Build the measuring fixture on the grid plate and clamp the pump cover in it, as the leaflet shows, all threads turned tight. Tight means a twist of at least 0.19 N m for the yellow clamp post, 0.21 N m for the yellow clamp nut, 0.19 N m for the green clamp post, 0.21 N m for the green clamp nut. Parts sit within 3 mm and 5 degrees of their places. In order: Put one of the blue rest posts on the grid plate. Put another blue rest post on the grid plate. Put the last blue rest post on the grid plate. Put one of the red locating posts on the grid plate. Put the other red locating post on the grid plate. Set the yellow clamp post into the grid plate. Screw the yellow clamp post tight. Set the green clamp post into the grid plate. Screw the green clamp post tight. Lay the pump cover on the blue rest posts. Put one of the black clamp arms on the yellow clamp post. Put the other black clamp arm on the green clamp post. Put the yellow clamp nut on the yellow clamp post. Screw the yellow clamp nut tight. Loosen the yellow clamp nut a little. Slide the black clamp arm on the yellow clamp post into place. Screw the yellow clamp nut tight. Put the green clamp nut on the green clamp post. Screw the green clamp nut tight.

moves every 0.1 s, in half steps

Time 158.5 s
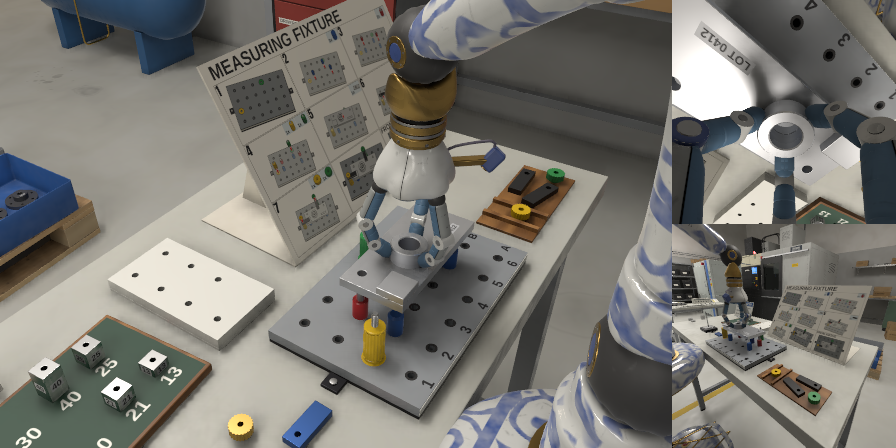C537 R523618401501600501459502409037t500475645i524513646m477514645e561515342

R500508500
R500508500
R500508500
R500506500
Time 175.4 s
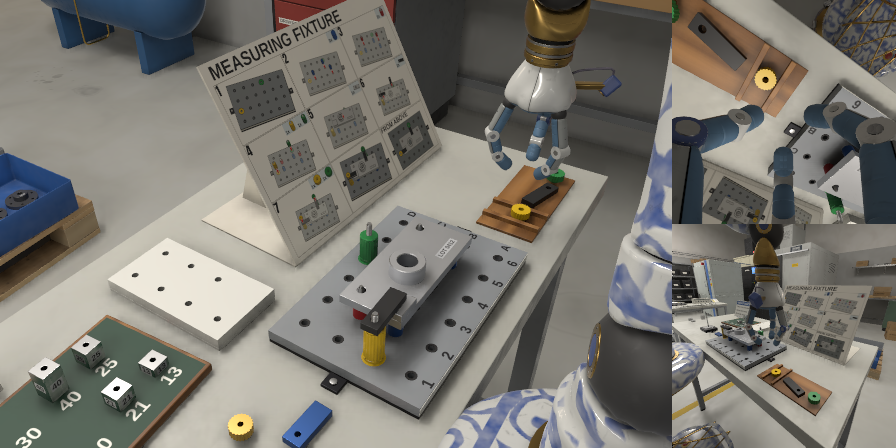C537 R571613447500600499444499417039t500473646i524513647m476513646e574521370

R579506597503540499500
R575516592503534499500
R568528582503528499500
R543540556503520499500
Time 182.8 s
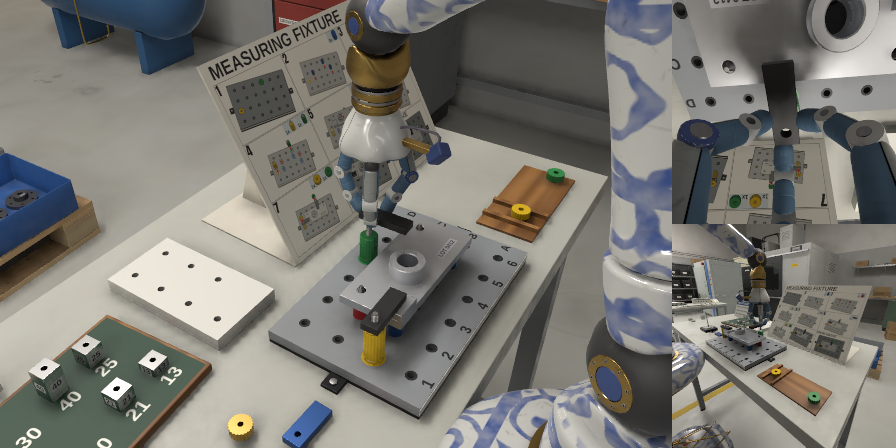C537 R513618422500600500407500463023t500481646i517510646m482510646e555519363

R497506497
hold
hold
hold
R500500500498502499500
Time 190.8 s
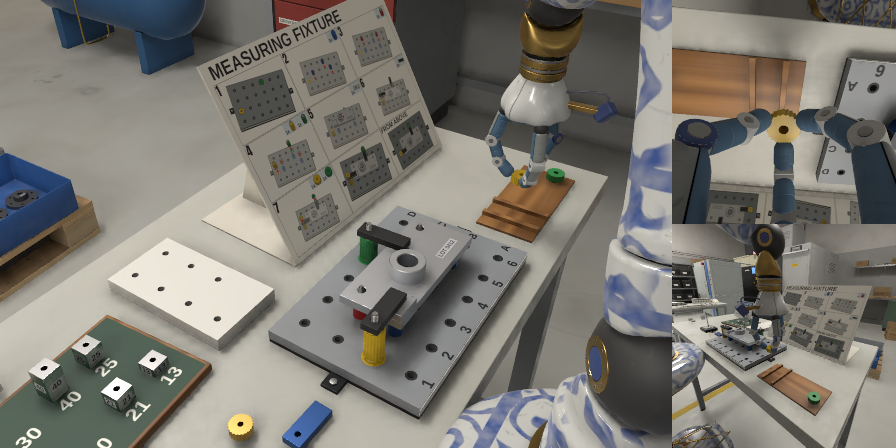C537 R568618445500600500414500449024t500480646i517510646m483510646e568522373

R435432421499452502500
R425456408498446499500
R421478403498440499500
R420492400497436501500
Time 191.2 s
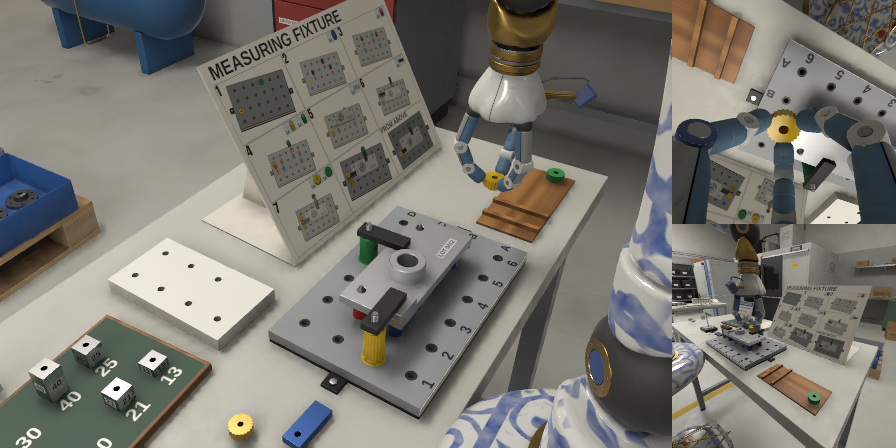C537 R551608425501600501444501417024t500480646i517510646m483510646e565516353

R418498397497434501500
R416500399497434501500
R418500399497436501500
R418500397499436502500
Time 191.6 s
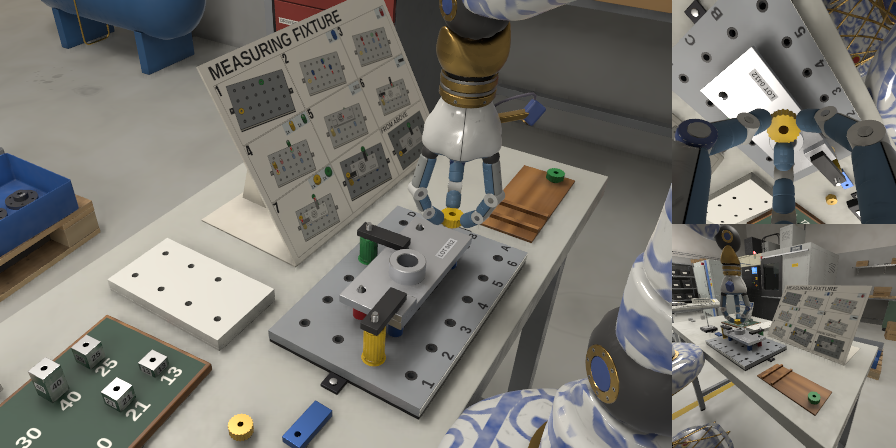C537 R534608404501600501487501401024t500480646i517510646m483510646e565514338

R417500397499440502500
R418504397497444501500
R423508403497452501500i495495498m507497498
R430512412497462501500
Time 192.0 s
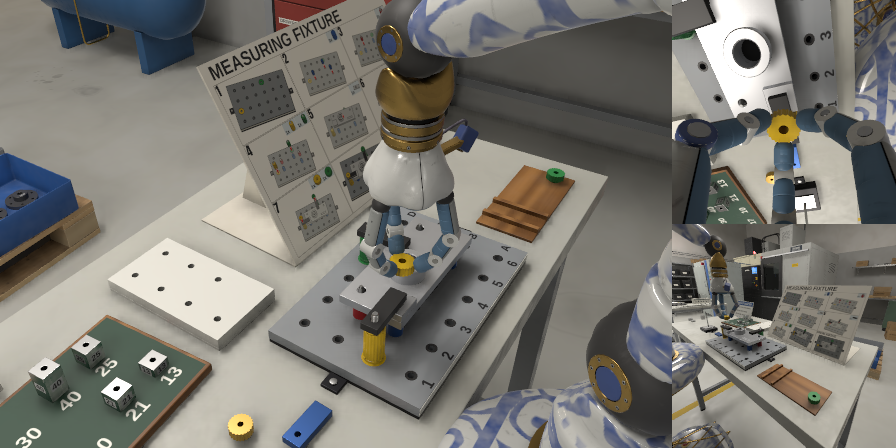C537 R520609386501600501522501402024t500480646i517510646m483510646e567515328

R449520436497474501500
R469524463497486501500
R487516484i493496497m506497497
R496506494
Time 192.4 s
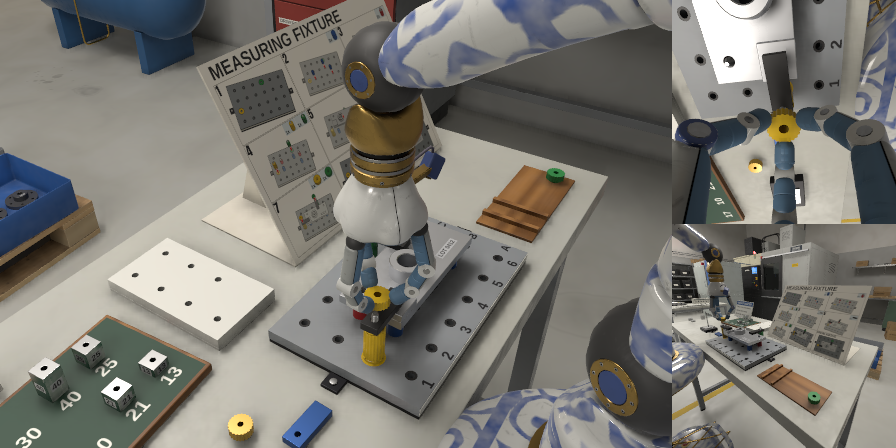C537 R512613376501600500534500406024t500480646i518509646m484510646e567515329

hold
hold
hold
R499502502
R497504501
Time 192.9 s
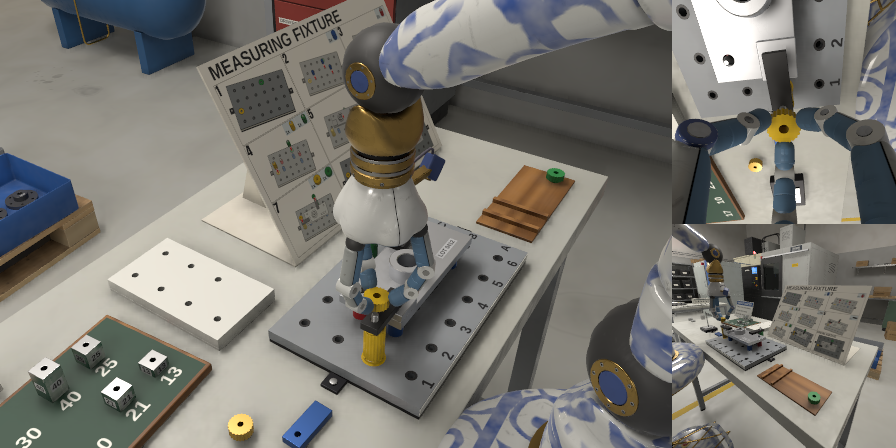C537 R512613376500600500534500406024t500480646i518510646m484510646e567515330

R497506501
R500508500
R500510500
R500510500i493497497m505496498
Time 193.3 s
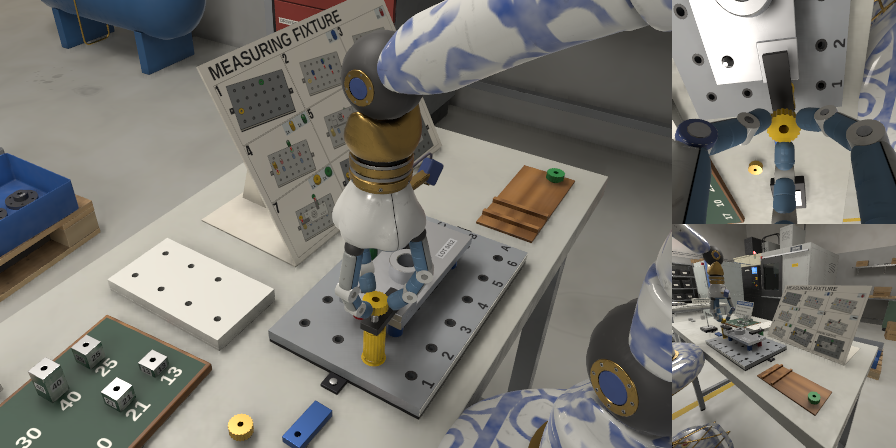C537 R512615376500600500534500406024t500480646i518510646m484510646e566515331

R500508500
R500508500
R500508500
R500508500
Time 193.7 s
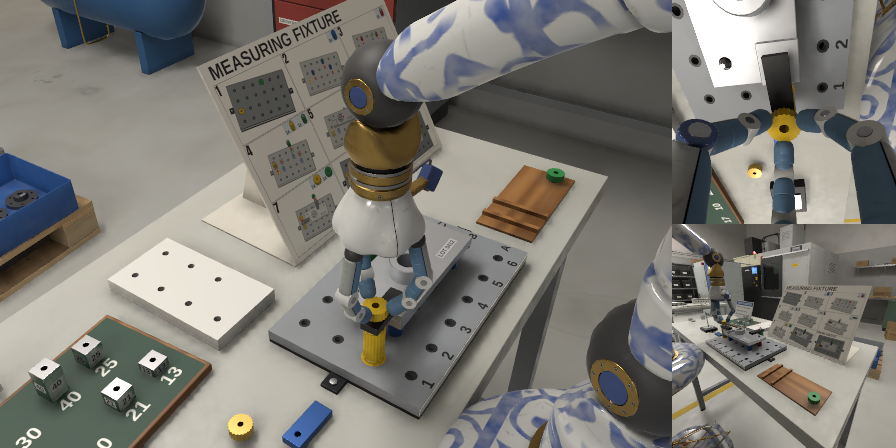C537 R512617376500600500534500406023t500480646i517510646m483510647e566514332

R500498500
hold
hold
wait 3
R500502500500498500500t500502499i497498498m503498498
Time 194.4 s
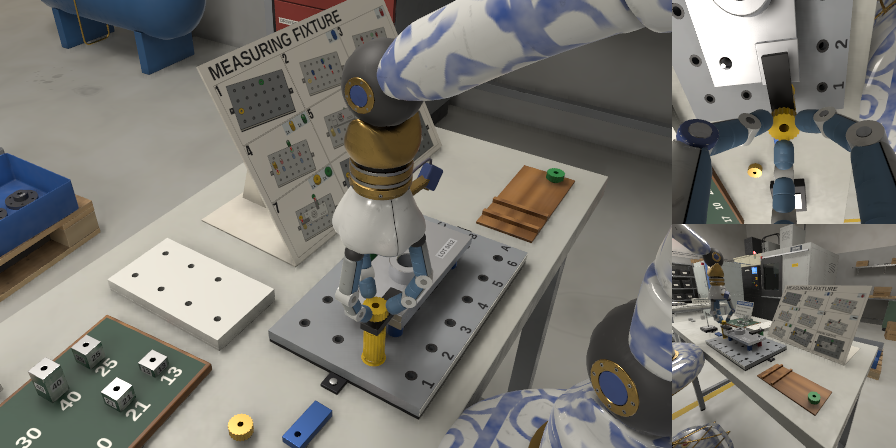C537 R512616376500600500534500406022t500481646i516510646m484509646e566514331

R500502500500496500500t500501500i499500500m501500500
R500502500500496500500t500499500i501500500m499500500
R500502500500494500500t500498500i501501500m499501500
R500504500500484500500t500498500i502501500m498501500
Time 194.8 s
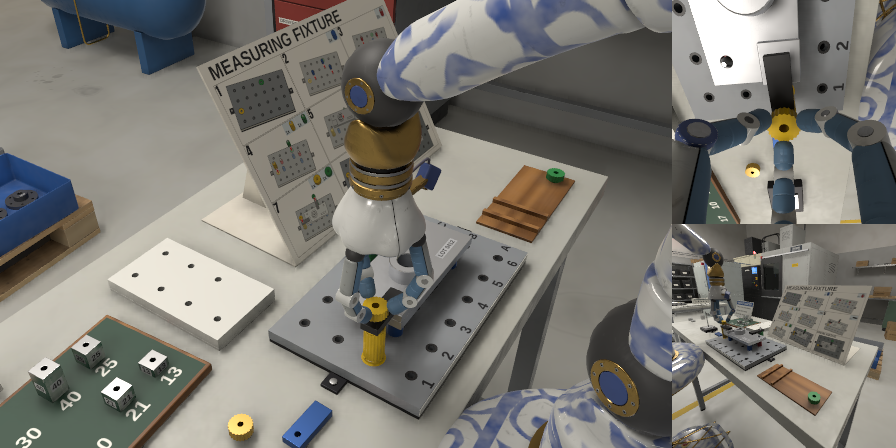C537 R512616376500600500537500407025t500479646i517511646m482510647e566514331

R500504500500474500500t500497500i503501500m498502500
R500506500500468500500t500495500i505502500m495503500
R499506502500466500500
R499504502500468500500i503501501
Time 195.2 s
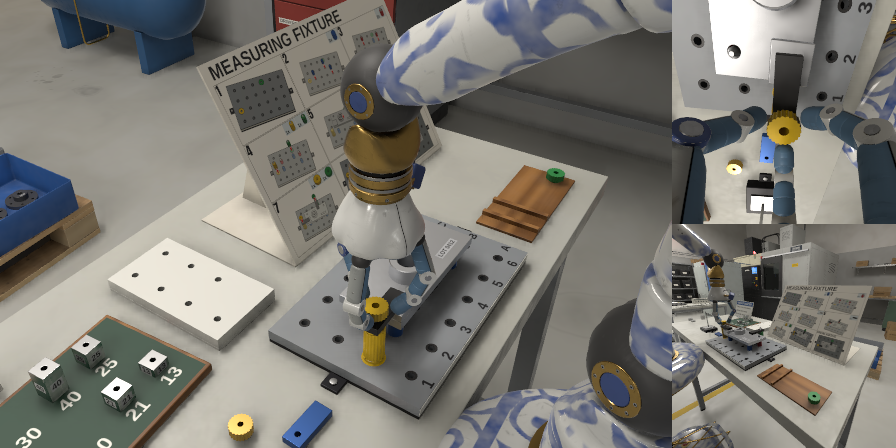C537 R512618377500600500556500417034t500474646i522512646m478513647e566514333

R500504500499468502500i501501501
R501502498500472500500e508500512
R502500501502478501500e518500521
R499500502502480501500e521498529
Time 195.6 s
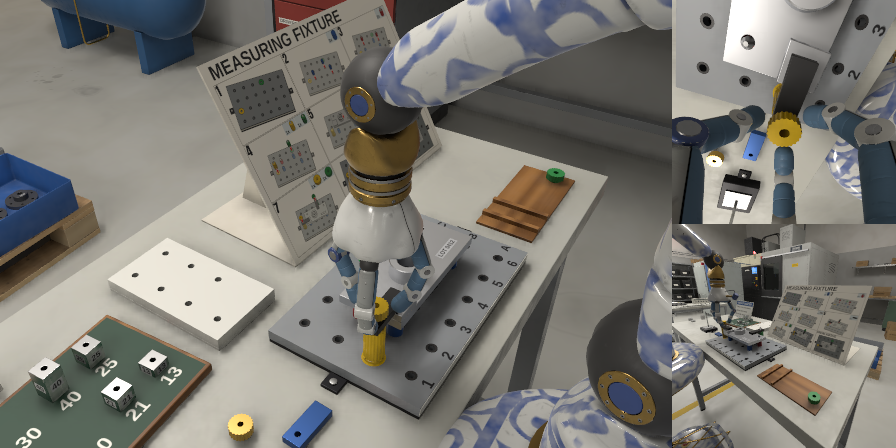C537 R512618376500600500572500430037t500474646i523513647m477513647e567514335

R500500500503480499500e522500534
R500500500501480498500e522502534
R500498500500480500500e524504534
R500498500500482500500e523504536
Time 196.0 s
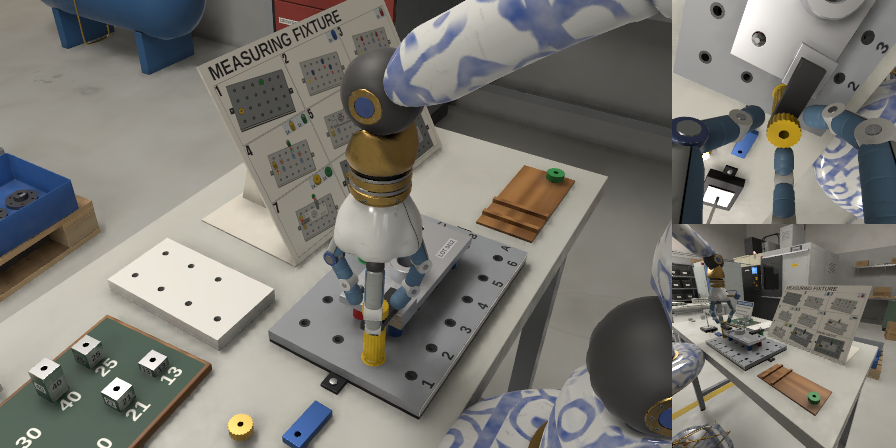C537 R512618377500600500581500442037t500474646i523513647m477513647e572515342

R500500500501488498500
R500500500501494498500
hold
hold
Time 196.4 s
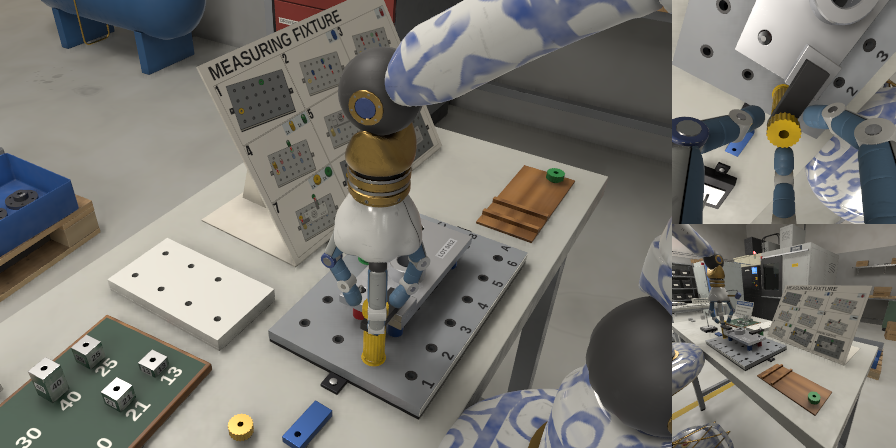C537 R512618376501600500585500447037t500474646i523513647m477513647e573515345

R500500500500504500500i499499500m501499500
R500500500500508500500t500504501i495497500m504497500
R500500500500520500500
R500500500500534500500t500504500i495497500m505498500
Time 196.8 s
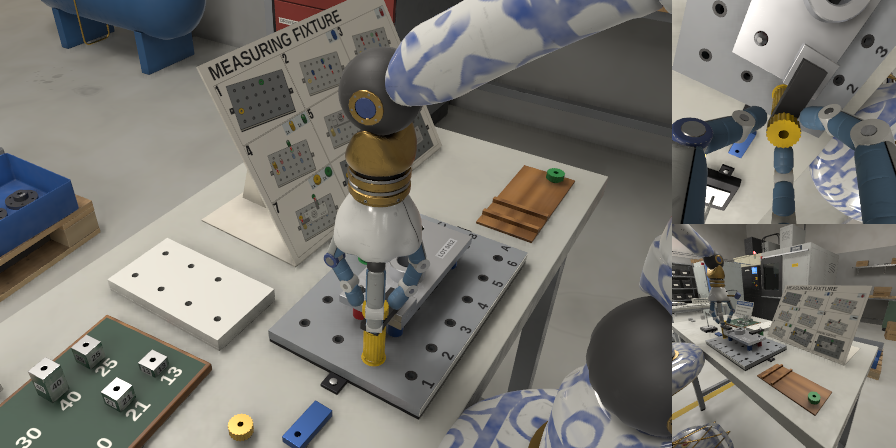C537 R512618377501600500580500441031t500476647i520511647m480511647e573515345

R500500500502556501500t500506500i495497500m505498500
R500500500502574501500t500506500i495497500m501500500
R500500500499592502500t500501499i498499499m501498499
R500502500499604502500t500508496i488494494m511492494
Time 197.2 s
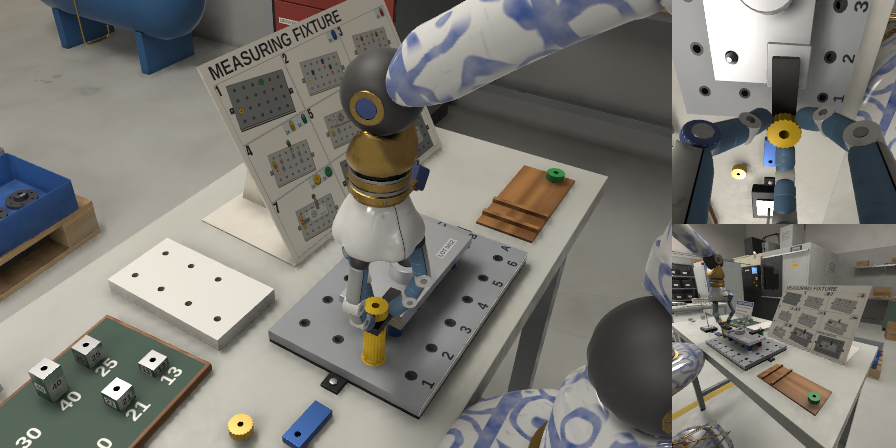C537 R512618377500600500541500409026t500480647i518509648m481512647e573515344

R500502500500612500500t500515492i478489487m521486488
R498500499500612500500t500521489i472486481m528483482
R497500501500612500500i472488482m527483482
R499500502500612500500t500519490i471490482
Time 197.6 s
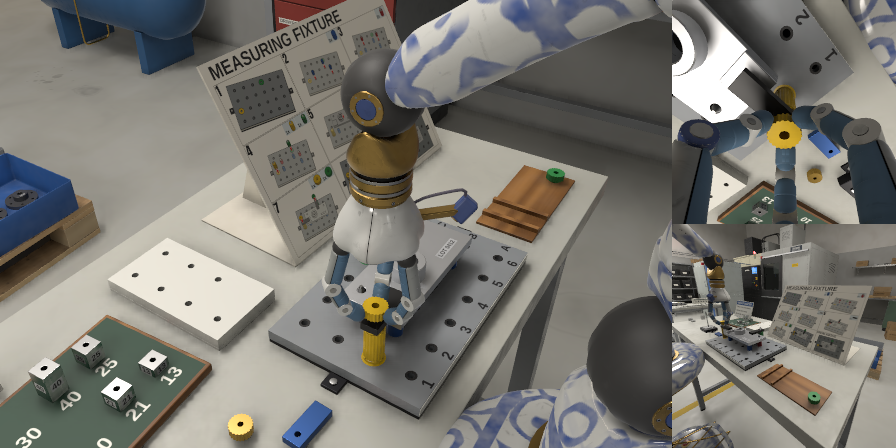C537 R512618376500600500460500408022t500482646i518506646m484511646e572515342

R500498500500612500500
R498498499500614500500i470491482m525482483
R497500501500612500500
R499500502500612500500
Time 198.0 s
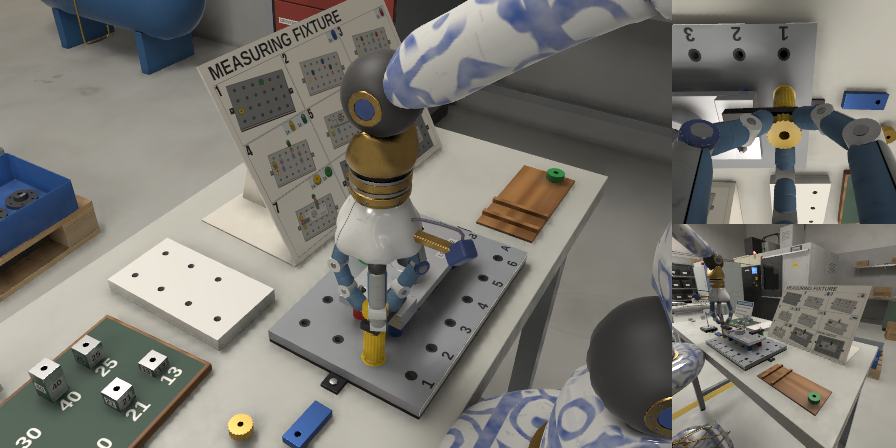C537 R512618376500600500406500467022t500482646i518506646m483511646e571514341

R499500502500612500500
R499500502500614500500i470492482
R499500502500612500500
R499500502500612500500
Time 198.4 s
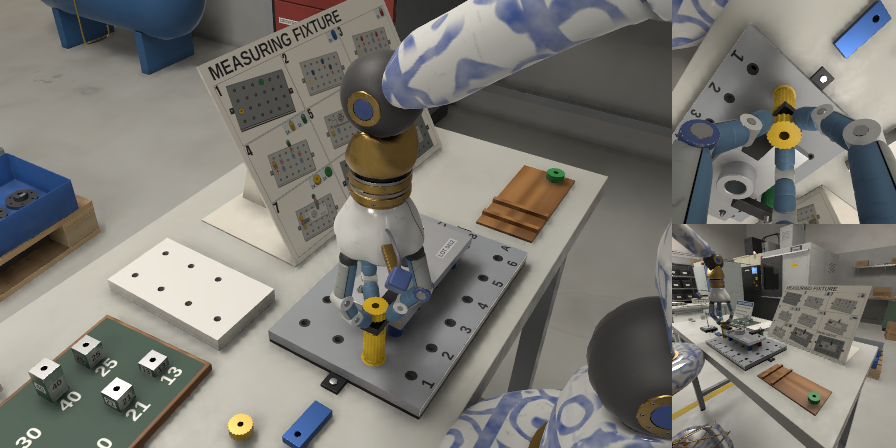C537 R512618376500600500411500547022t500482646i517507646m483511646e570514340

R499500502500612500500
R501500503500614500500i470493482m526484483
R501500503500614500500
R501500503500612500500
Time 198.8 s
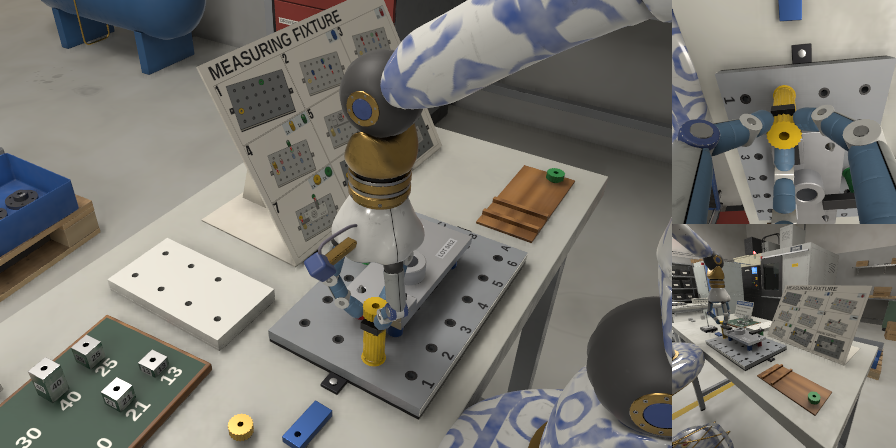C537 R511618376500600500474500597022t500482646i517508646m483510646e570514339

R501500503500612500500
R501500503500612500500
R502500501501614498500
R502500501501612498500
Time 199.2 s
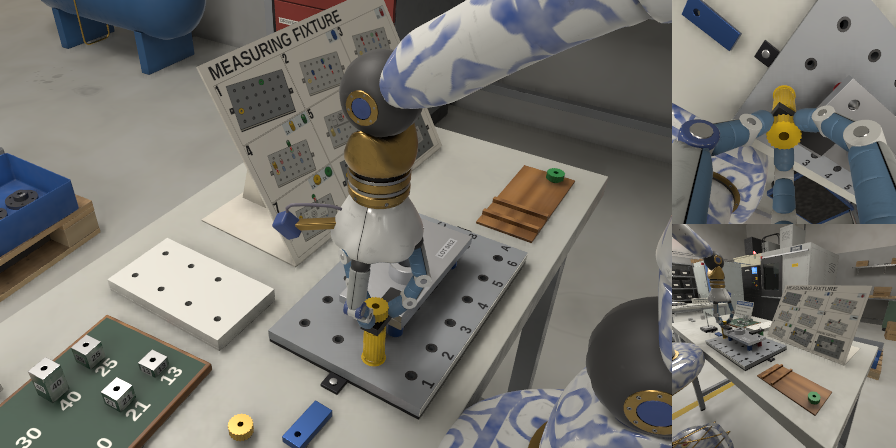C537 R511618376500600500554500584022t500482646i516508646m482510646e569514339

R502500501500612500500
R502500501500612500500
R503500499500614500500
R503500499500606500500
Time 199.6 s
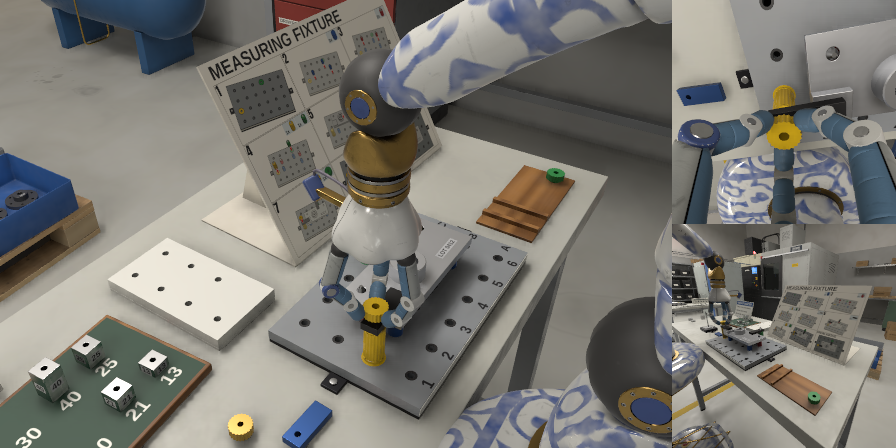C537 R511618377500600500598500518022t500482646i516508646m482510646e569514338

R503500499500574500500t500518491i470493483
R501500498501540498500
R501500498501524498500
R501500498500520500500
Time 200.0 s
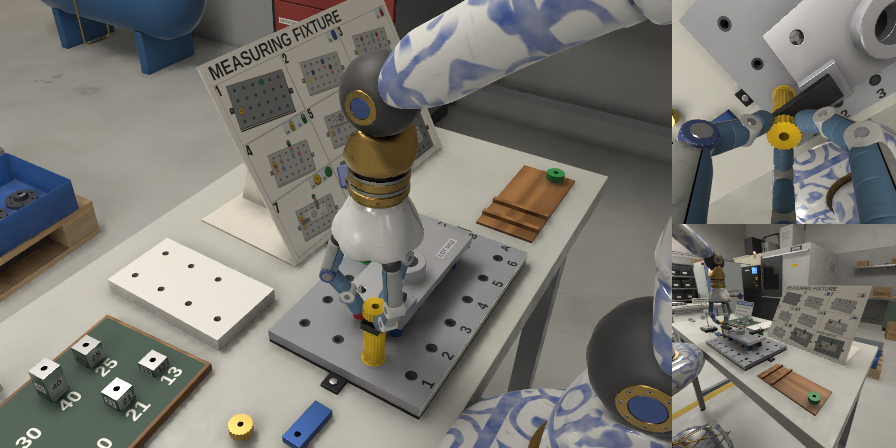C537 R512618377500600500598500478022t500482646i516510646m482510646e568514338

R501500498500518500500i470491482m528485482
R501500498500518500500
R501500498500520500500t500519490i475486483
R501500498500520500500i476484484m528486482
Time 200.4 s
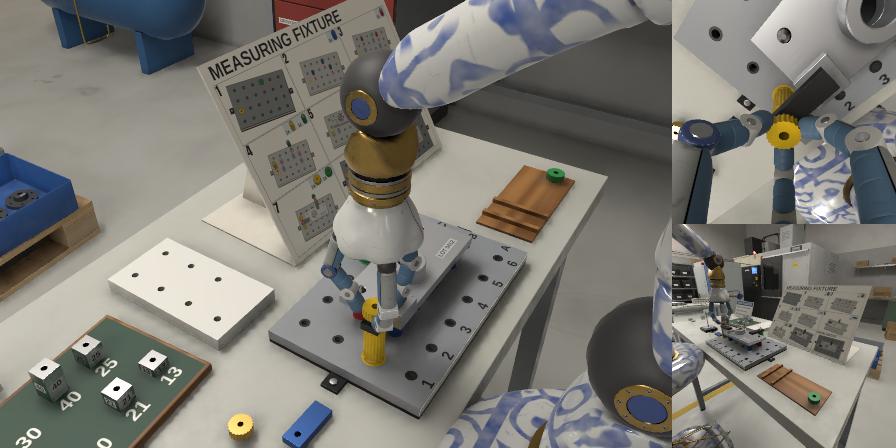C537 R512618377500600500593500464023t500482646i512515646m482510646e568514337

R501500498500520500500i477483484
R501498498500520500500
R500498500499518502500e487500483
R498498499499520502500i476483483e478500466
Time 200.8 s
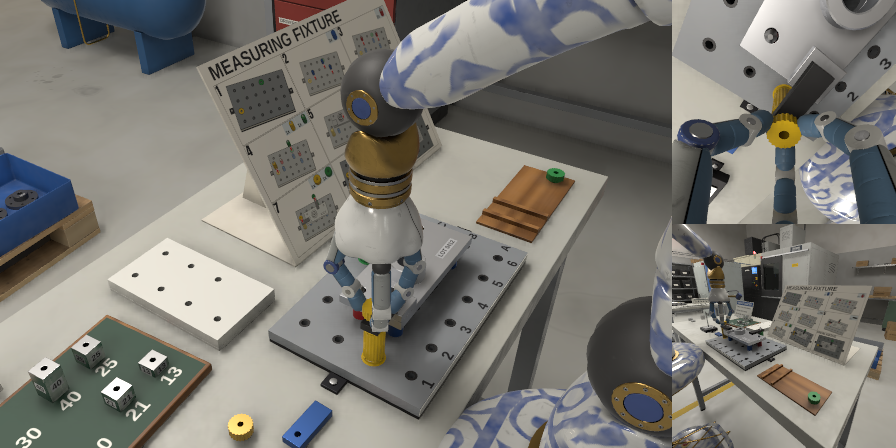C537 R512618377500600500588500452022t500482646i513513646m483511646e568514336

R498498499499522502500e471502462
R498496499497522501500e471504462
R498496499499522502500e471506462
R498496499500520500500i476482483e471506462
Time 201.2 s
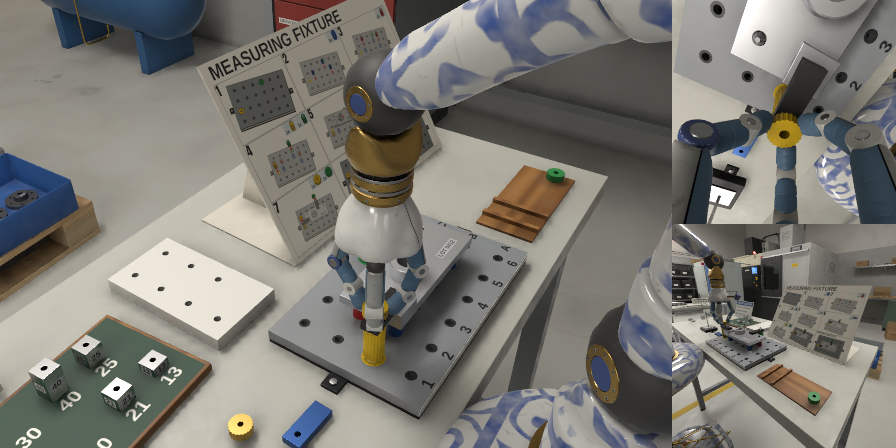C537 R512619377500600500580500440022t500482646i514513646m484512646e562515328

R498496499500514500500
hold
hold
R498498499500496500500t500516492i478485486m521486487
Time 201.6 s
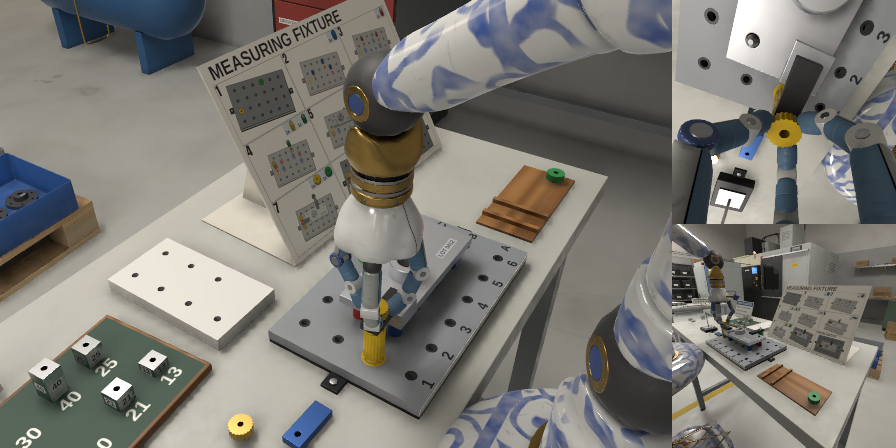C537 R512619376500600500574500433022t500481646i515512646m485512646e559515325

R498498499500488500500t500507497i490493495m509494495
R497496501500470500500t500499500i500500501m500501500
R497498501499450502500t500499500i501500500m499501500
R500498500499426502500t500499500i501500500m499501500
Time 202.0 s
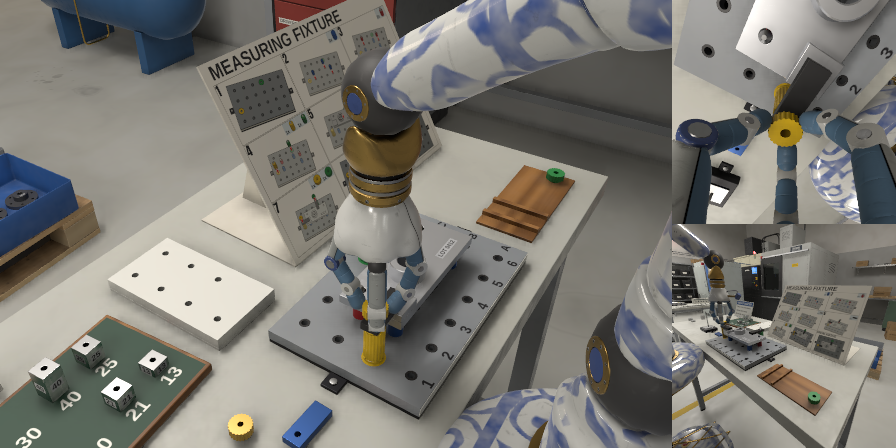C537 R512619376500600500583500445026t500480646i516514647m484513647e560515326

R500500500502404501500t500498500i501499499m499501500
R500500500502394501500t500495500i504501499m497502500
R500500500500392500500i506500499m496501500
R502500501500392500500m496500499
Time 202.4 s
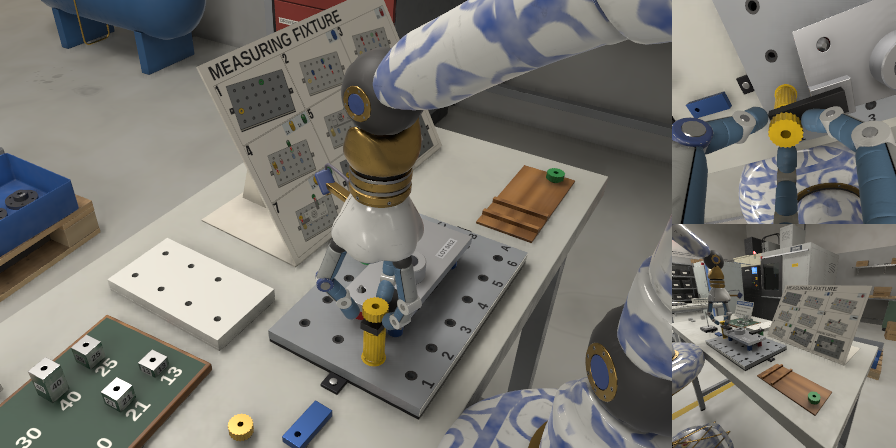C537 R512618376500600500598500521033t500475646i520514646m480514647e562515329

R500500500501392503500t500498500i503499500m497499500
R500500500501394503500
R500500500502392501500
R500500500500392500500
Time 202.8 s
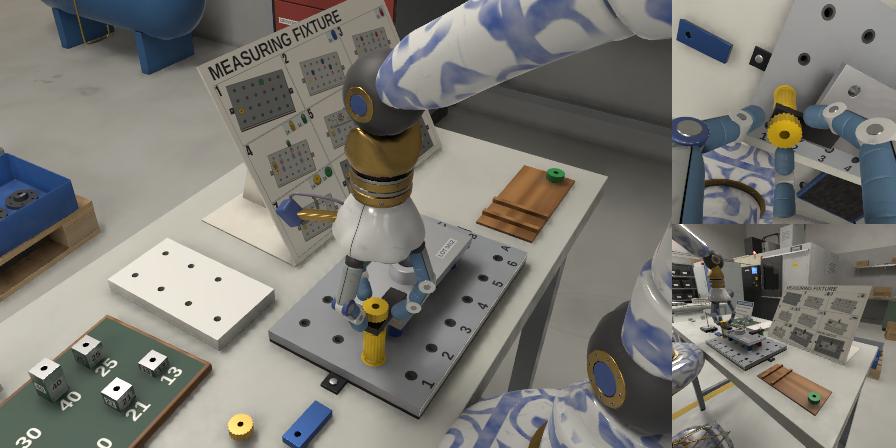C537 R512618377500600500554500584037t500474646i523514646m478513647e564515330

R500500500500392500500
R500500500500394500500
R500500500501394503500
R500500500501394503500
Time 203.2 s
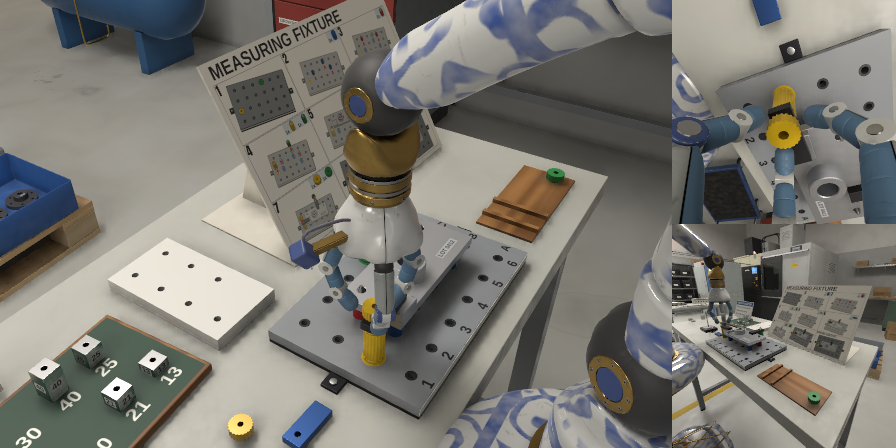C537 R512618376500600500479500598037t500474646i523513646m478513647e565514332

R502500501500392500500
R502500501500392500500
R499500502500392500500
R500500500502392501500
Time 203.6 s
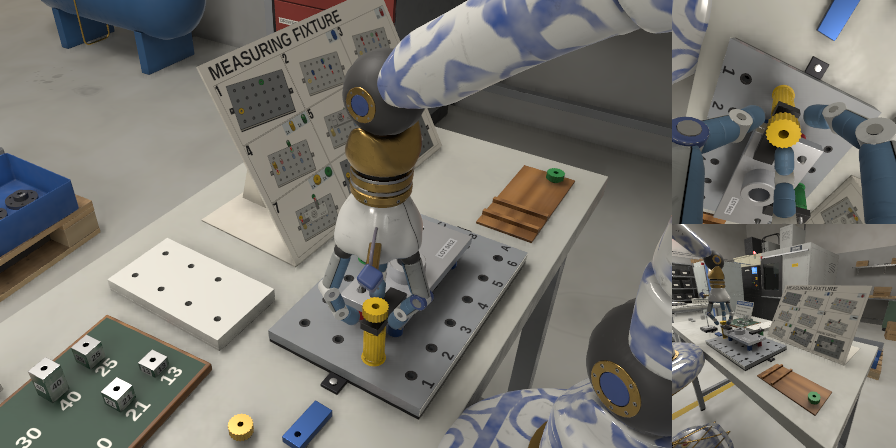C537 R512618377500600500422500562037t500474646i523513646m478513647e565514333

R500500500502392501500
R500500500500394500500
R500500500500394500500
R500500500499392502500
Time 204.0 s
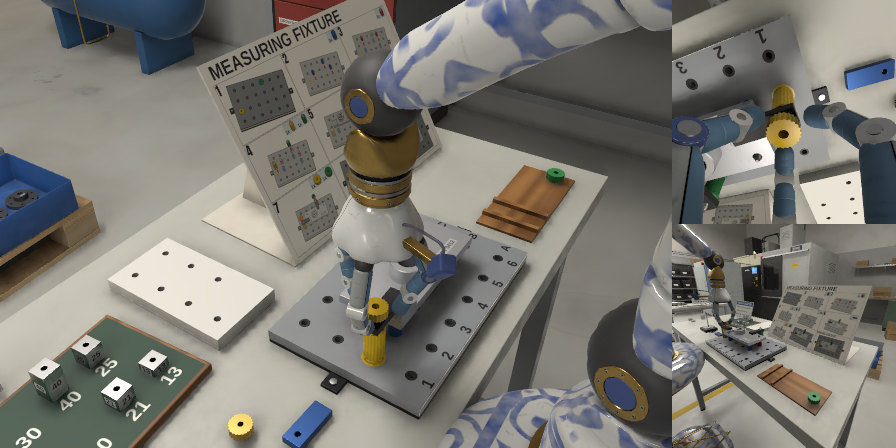C537 R512619377500600500402500478037t500474646i523513646m478513647e566514334

R500498500499392502500
R500500500502392501500
R500500500502392501500
R500500500500394500500
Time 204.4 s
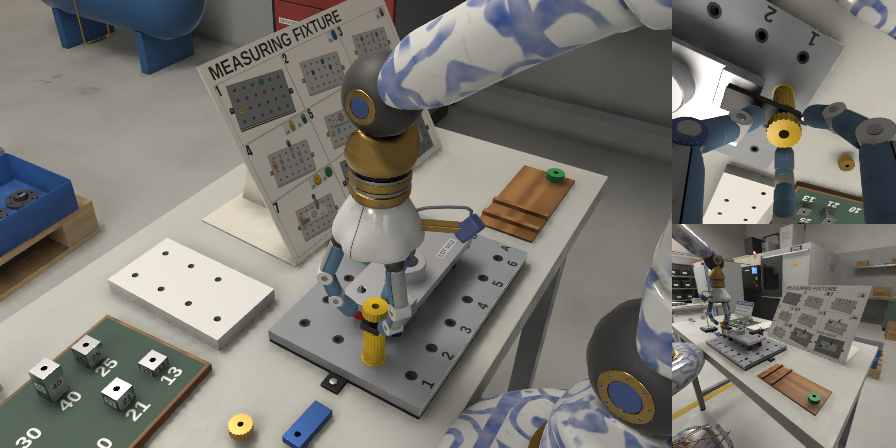C537 R512619376500600500447500415037t500474646i523513646m478513647e567514335

R500500500500394500500
R500500500499394502500
R500498500501396503500
R500500500502414501500
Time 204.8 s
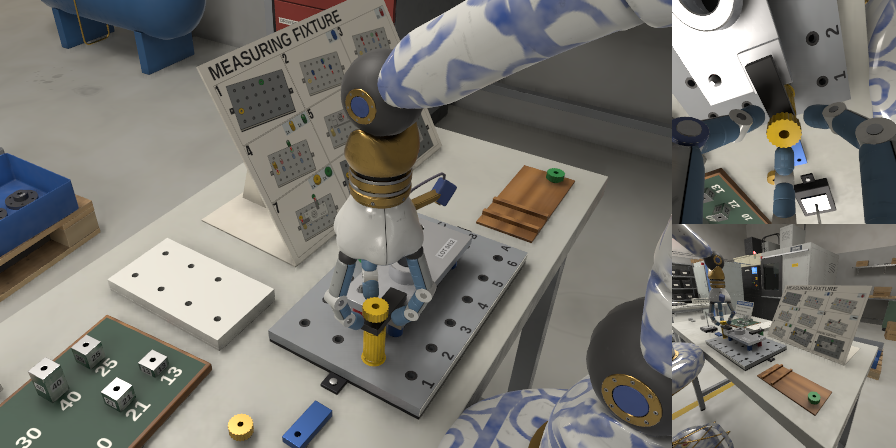C537 R512618377500600500521500402037t500474646i523513646m478513647e567514336

R500500500500436500500
R500500500500466500500
hold
hold
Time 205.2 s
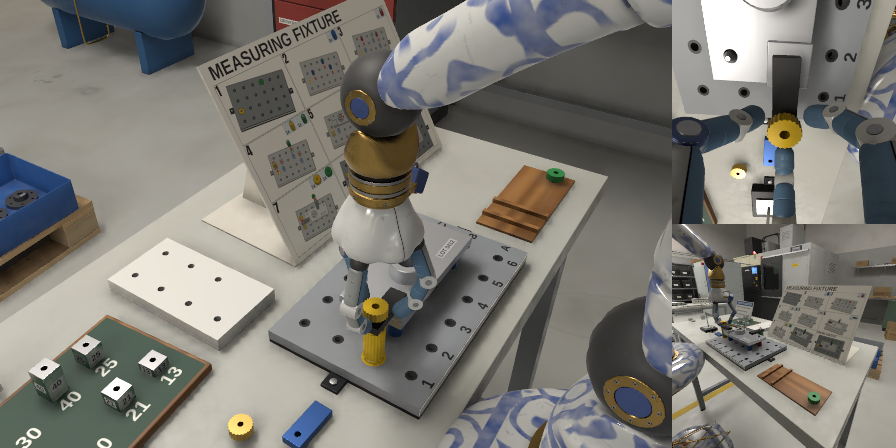C537 R512619376500600500549500413037t500474646i523513646m478513647e567514336

R500500500500504500500t500502500i498499500m502498500
R500500500500508500500t500504500i496498500m504497500
R500498500500520500500t500504500i496498500
R500498500500534500500t500504500i496498500m504498500
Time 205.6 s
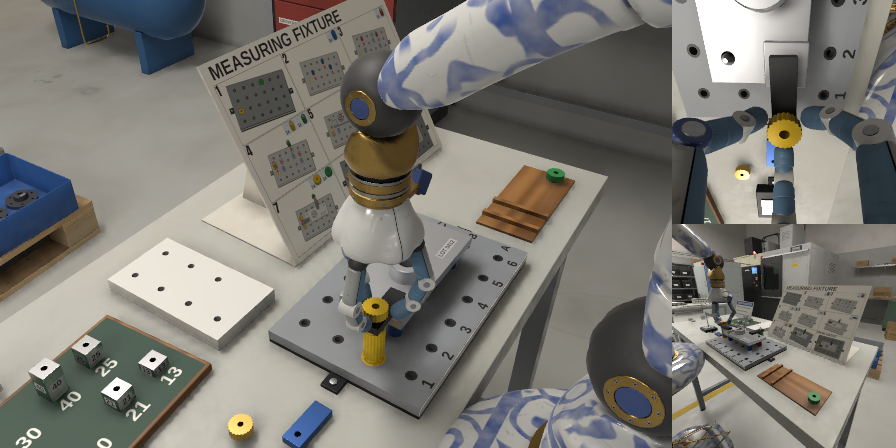C537 R512618376500600500543500410030t500477646i520512646m480511647e567514336

R500500500500556500500t500504500i496498500m504498500
R500500500500574500500t500504500i496498500m504498500
R500500500498592499500t500501500i499499500m501499500
R500500500498604499500t500508496i489494494m510493494
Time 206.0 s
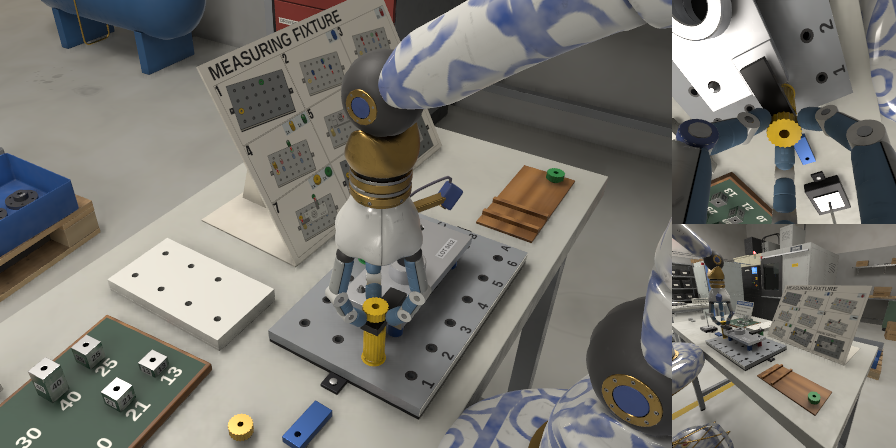C537 R512618376500600500502500400026t500479647i519511647m483511647e567514335

R500500500501608498500t500516492i479489488m520487488e493500491
R500500500501608498500t500521489i473486483m526484482
R500500500500610500500m525485483
R500498500498610499500i475487484
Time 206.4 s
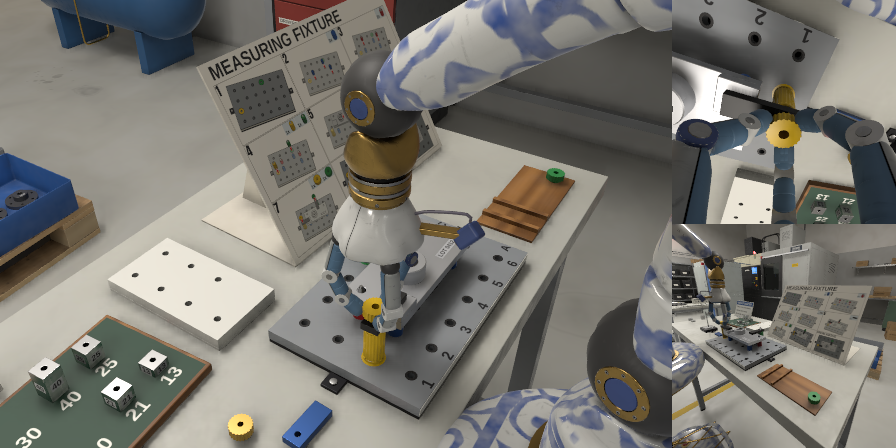C537 R512619376500600500430500429022t500481646i517509646m484509646e566514334

R500498500498610499500
R500498500498610499500
R500498500500610500500
R500498500500610500500
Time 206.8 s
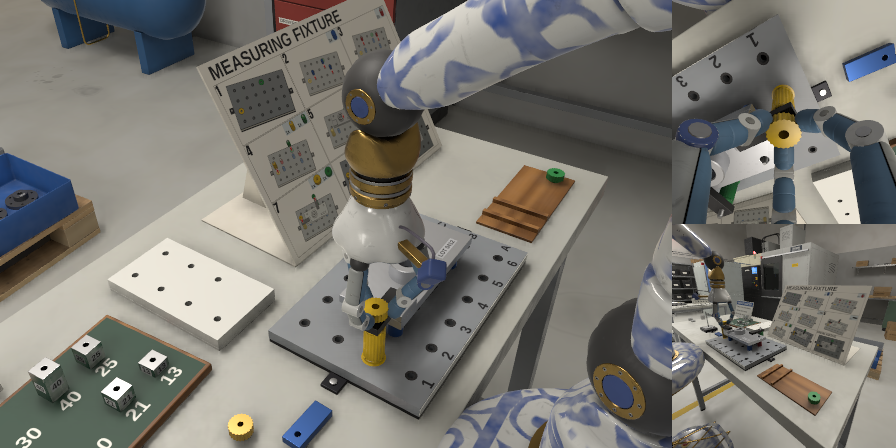C537 R512619377500600500401500512022t500481646i517510646m484509646e566514334

R500498500498610499500
R500498500498610499500
R498498499499608497500
R498498499501610498500e493502489
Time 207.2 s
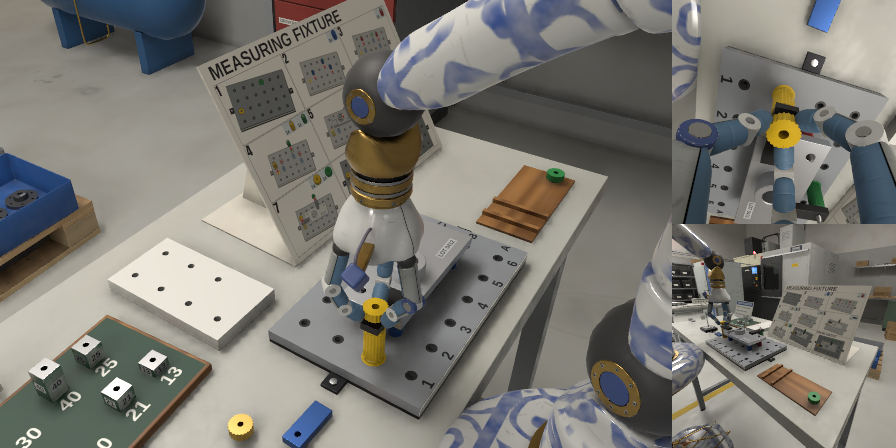C537 R512619377500600500432500573022t500481646i516510646m484509646e565514333

R498498499500610500500
R498498499500610500500
R500498500498608499500
R498498499498610499500
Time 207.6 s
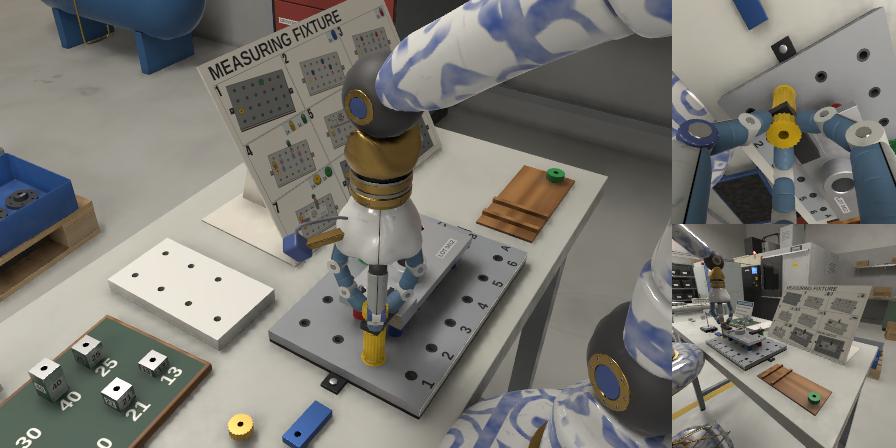C537 R512619377500600500516500599022t500481646i516510646m484509646e564515332

R498498499500610500500
R498498499500610500500i477485485
R498496499500610500500
R498496499498612499500e490502486
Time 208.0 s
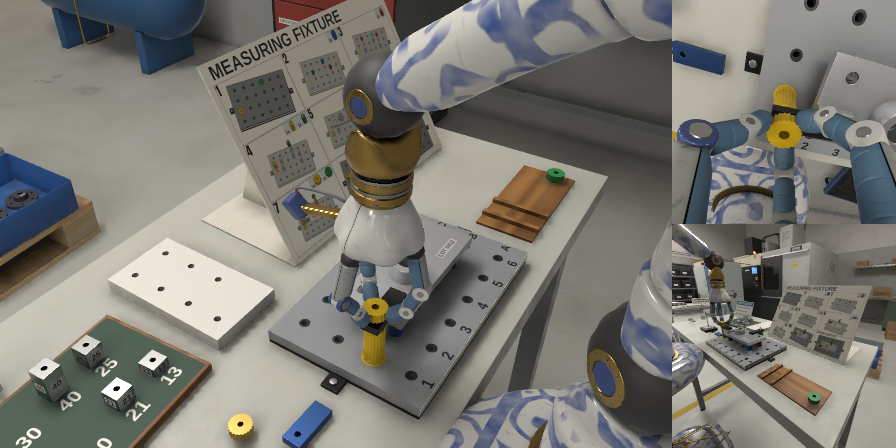C537 R512619376500600500576500565022t500481646i516510646m484510646e563515330

R498498499498610499500
R497498501500610500500
R497496501500610500500
R497496501498608499500i476486484m524484483
